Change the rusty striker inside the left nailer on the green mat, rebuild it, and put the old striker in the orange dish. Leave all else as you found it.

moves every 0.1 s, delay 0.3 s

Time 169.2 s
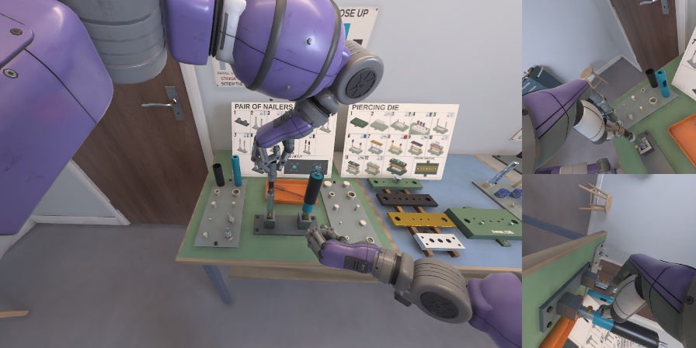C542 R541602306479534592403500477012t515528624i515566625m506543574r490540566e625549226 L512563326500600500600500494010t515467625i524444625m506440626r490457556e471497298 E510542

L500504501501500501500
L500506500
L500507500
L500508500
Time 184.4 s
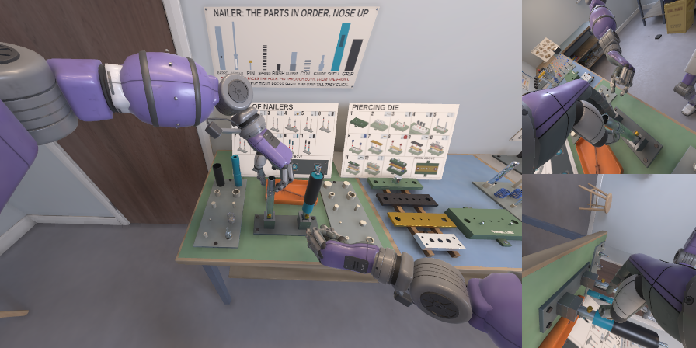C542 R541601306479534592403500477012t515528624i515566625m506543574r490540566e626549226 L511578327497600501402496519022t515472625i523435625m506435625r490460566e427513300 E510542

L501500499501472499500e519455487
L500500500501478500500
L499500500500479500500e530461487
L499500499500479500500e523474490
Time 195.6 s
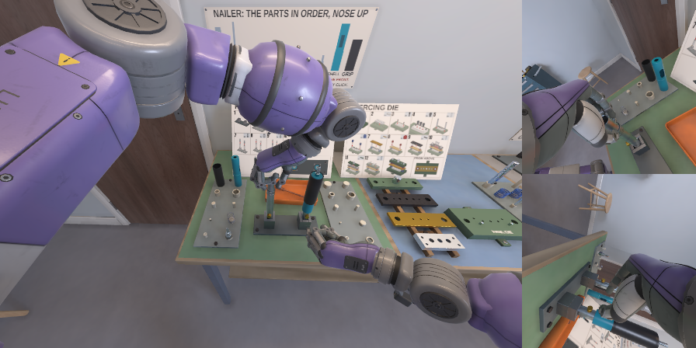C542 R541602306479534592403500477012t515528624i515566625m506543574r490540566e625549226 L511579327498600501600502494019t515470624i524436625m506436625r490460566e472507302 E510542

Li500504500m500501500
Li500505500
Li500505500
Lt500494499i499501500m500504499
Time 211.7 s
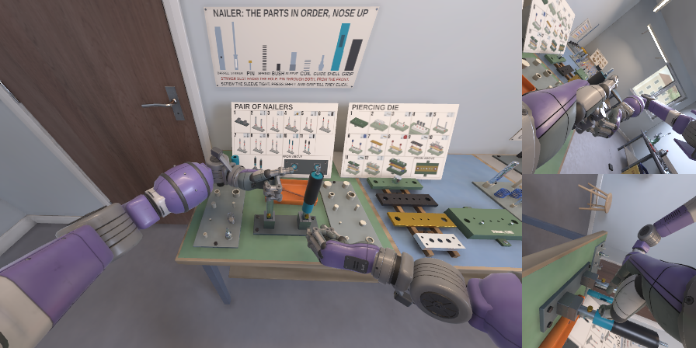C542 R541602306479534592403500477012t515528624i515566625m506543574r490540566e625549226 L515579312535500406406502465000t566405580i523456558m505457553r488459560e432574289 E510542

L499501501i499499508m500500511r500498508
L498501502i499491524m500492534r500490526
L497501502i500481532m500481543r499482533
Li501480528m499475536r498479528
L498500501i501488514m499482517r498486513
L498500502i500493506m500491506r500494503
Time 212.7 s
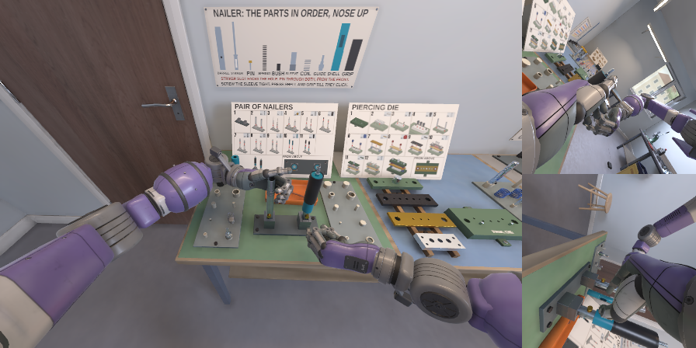C542 R541601306479534592403500477012t515528624i515566625m506543574r490540566e625549226 L513579313535499406406501465000t564404579i523437595m505435600r487438595e432574290 E510542

L498500501e503505498
L499496501e501502499
L499489501e497498501
L500478500
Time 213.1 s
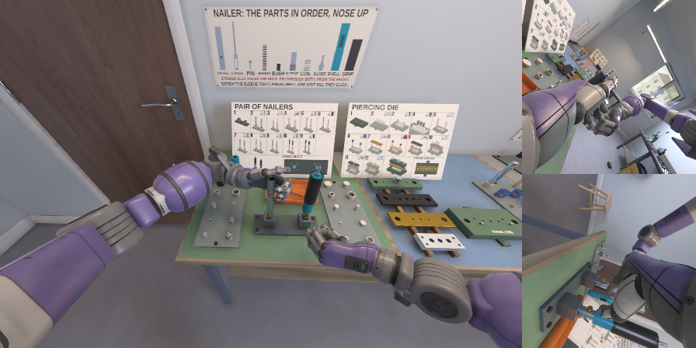C542 R541602306479534592403500477012t515528624i515566625m506543574r490540566e625549226 L513579313535499406406501465000t564404579i523436595m505434601r487438595e432575289 E510542

L500470500
L500465500
L500466500
L500475500
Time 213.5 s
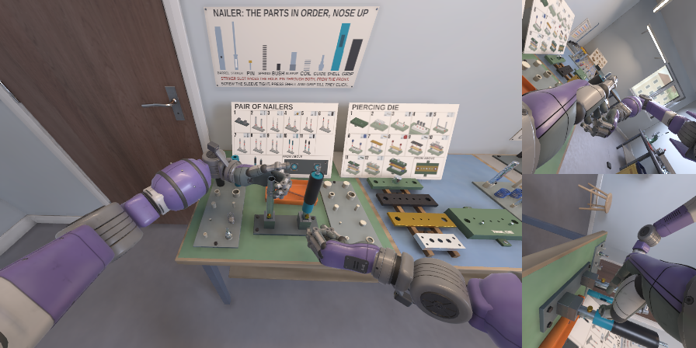C542 R541601306479534591403500477012t515528624i515566625m506543574r490540566e625549226 L512573313535499406406501465000t564404579i523436595m505434601r487438595e431573290 E510542

L500484500500500500500
L500493500
hold
hold
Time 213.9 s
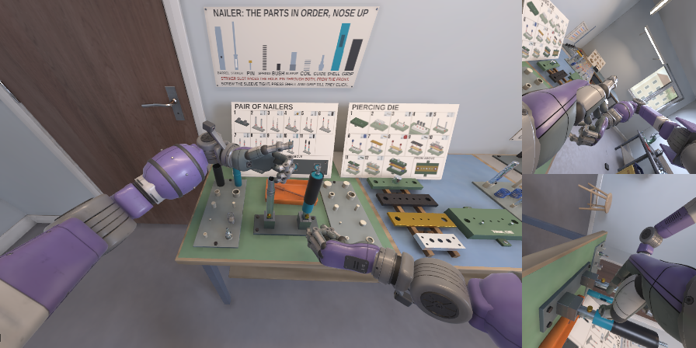C542 R541601306479534592403500477012t515528624i515566625m506543574r490540566e625549226 L512561313535500406406501465000t564404579i523436595m505434601r487438595e429570291 E510542

L500500500
Lt507509506i499498509m500499502r500501500
Lt512537524i499487524m500492511r500506496
Lt496568540i500469528m501477520r501515489
Lt458589539i502464519m501465521r502518477
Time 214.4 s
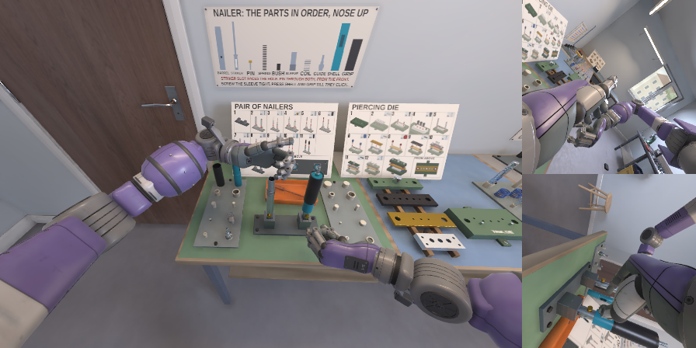C542 R541601306479534592403500477012t515528624i515566625m506543574r490540566e625549226 L512560313535500406406501465000t564404580i523435596m505434601r487438595e429570291 E510542

Lt443575522i502476506m501472512r502515477
Lt457547505i501491500m501483504r502507484
Lt481521497i500496499m500492501r501502493
Lt491507498r500501497
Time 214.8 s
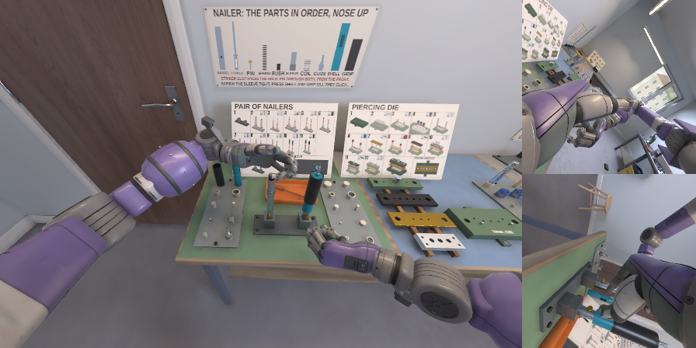C542 R541601306479534592403500477012t515528624i515566625m506543574r490540566e625549226 L512560313535500406406501465062t552480624i523401625m506406624r489455578e429570291 E510542

Lt494500500i500499500m500501500
L499500500501500501500t495493501i500509501m500508500
L497500501504500501500t498489501i500511501m500512500
L493501504508500502500t499489500i500512500m500512500
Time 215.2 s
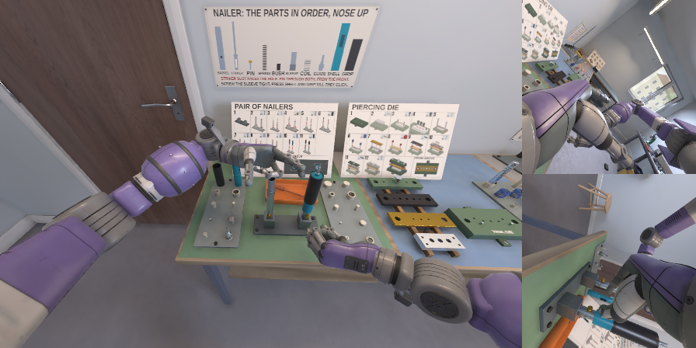C542 R541601306479534592403500477012t515528624i515566625m506543574r490540566e625549226 L512560313535500406406501465096t518512623i524394624m506393626r490459567e429570291 E510542

L489502506512500503500t500489500i500510500m500512500
L485502508515501505500t500489500i500511500m500512500
L484503508518501505500t500487500i500512500m500512500e490482505
L484504508519501505500t500488500i500511500m500512500
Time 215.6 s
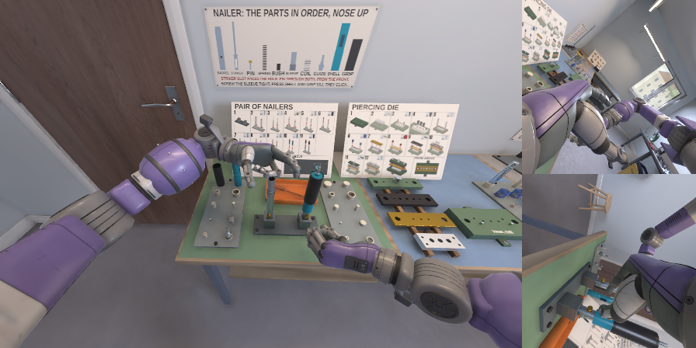C542 R541601306479534592403500477012t515528624i515566625m506543574r490540566e625549226 L510560314535508406406501465078t515500624i523407625m506407625r490460567e427567292 E510542

L483505508519501505500t500489500i500512500m500512500
L484506507519501505500t500490500i500505500m500505500
L485507507519500506500t500497500i500506500m500505500
L486507506518500506500t500497500m500503500
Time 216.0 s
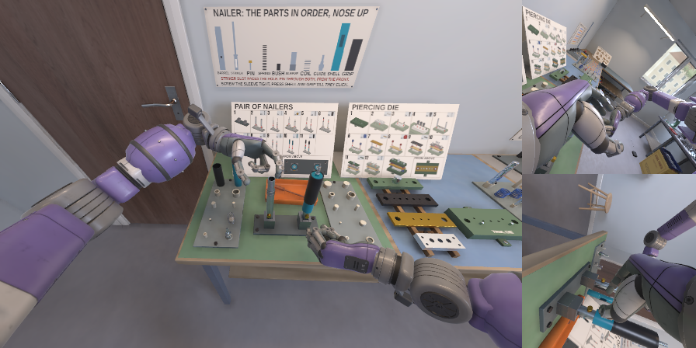C542 R541601306479534592403500477012t515528624i515566625m506543574r490540566e625549226 L504563318532533411406504467049t515486624i523421626m506422625r490460567e423561294 E510542

L487507506519501505500t500501500i500502500m500501500
L488508505519501505500t501484497i499508498m500508498r500500498
L490508503519501505500t500498500i500501500m500501500r500500499
L491508503518501505500t501489498i500505499m500506498
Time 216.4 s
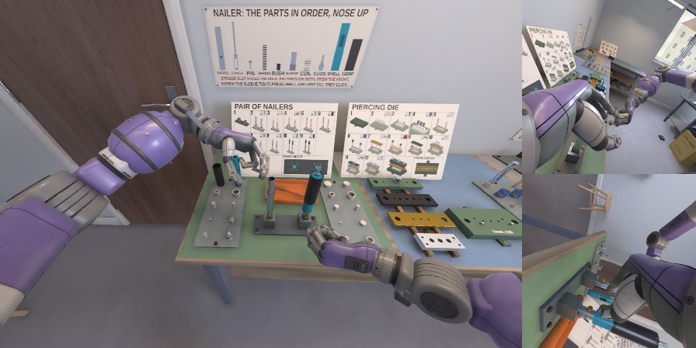C542 R541601306479534592403500477012t515528624i515566625m506543574r490540566e625549226 L497567321528558423405505469036t515480624i523429626m506428625r490460567e419557293 E510542

L491508502518501505500t499506501i501496501m500497501r500500501
L491509503519500505500
L490511503519500505500e484494491
L489513503519501505500i500499500e484494490
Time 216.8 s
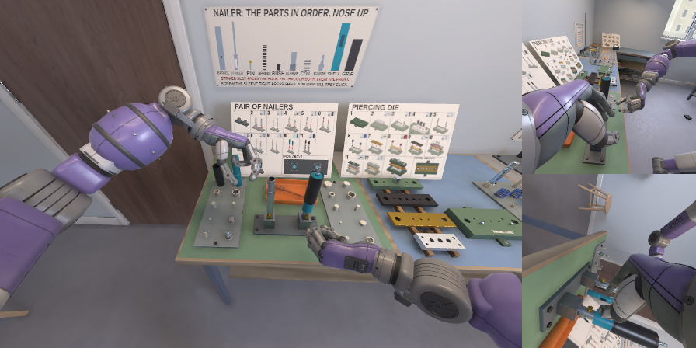C542 R541601306479534592403500477012t515528624i515566625m506543574r490540566e625549226 L493570323523576439404506471026t515473624i523432625m506432625r490460565e415555291 E510542

L488515503518501505500t500501500
L488517503519501506500
L489516503518500506500
L490516502518500505500
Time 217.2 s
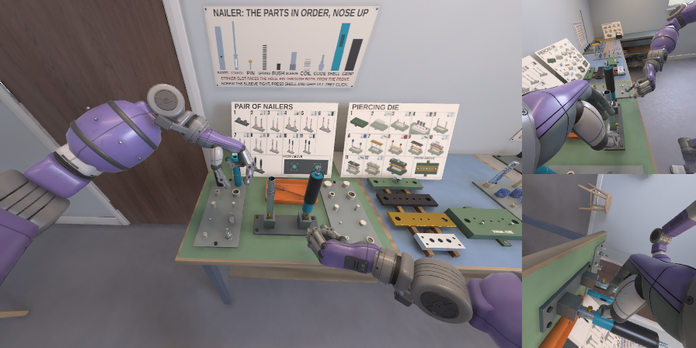C542 R541601306479534592403500477012t515528624i515566625m506543574r490540566e625549226 L488576325516593465404507474033t515477624i524429625m506429625r490460566e407553286 E510542

L491517502519501505500
L492527502514501504500
L492541503507500502500
L494551503
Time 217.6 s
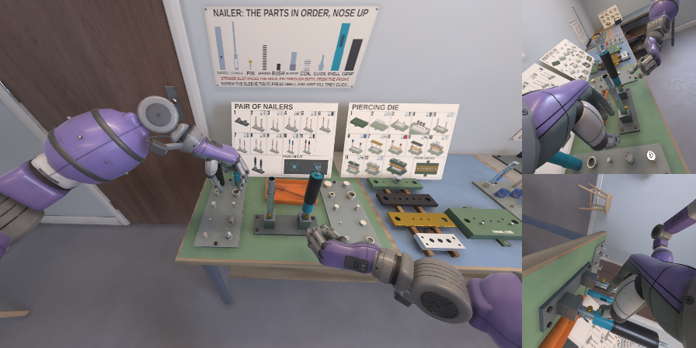C542 R541601306479534592403500477012t515528624i515566625m506543574r490540566e625549226 L484583328508599491403506476033t515477624i524429625m506429625r490460566e401553280 E510542

L497555502501500500500
L500551501
L500544500e504513496
L500534500
